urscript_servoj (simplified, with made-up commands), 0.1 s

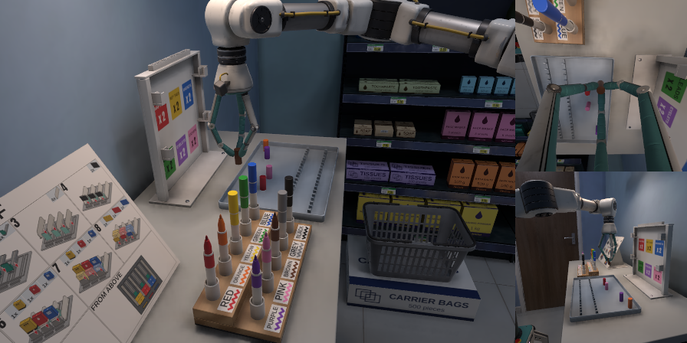R joints 108 33 -94 85 99 -93 82, 691 -166 133, 0 0 -100, 86 -50 0, 11, tips 0 -12 198, 9 6 198, -9 6 198. Torso joints 257. Base. Camera 450 578 487, 22 -86 -46, -97 -24 -3
servoj([1.8823, 0.5743, -1.6397, 1.4884, 1.7236, -1.6147, 1.4397])
rq_move(240)
set_thumb([0.000, -0.012, 0.198])
set_index([0.009, 0.006, 0.198])
set_middle([-0.009, 0.006, 0.198])
set_torso([0.257])
set_base([0.000, 0.000, 0.0000])

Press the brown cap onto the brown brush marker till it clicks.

servoj([1.9481, 0.5320, -1.5929, 1.5260, 1.7855, -1.6871, 1.5318])
rq_move(237)
set_thumb([0.000, 0.006, 0.190])
set_index([-0.014, -0.008, 0.187])
set_middle([0.014, -0.008, 0.186])
set_base([0.000, 0.000, -0.0001])
